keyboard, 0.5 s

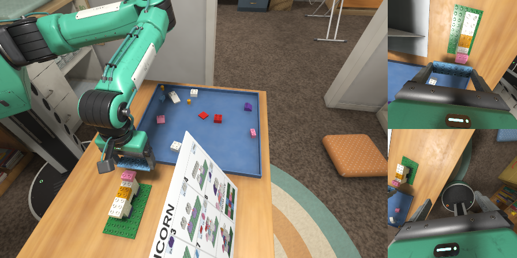R -505 296 137, 0 100 0, -87 0 -49, 110. L -181 477 283, 1 100 2, -99 1 16, 95. Base. Camera 1398, -2 77 64, 100 3 0

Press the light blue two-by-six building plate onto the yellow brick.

L> a30 f12 s53 x10
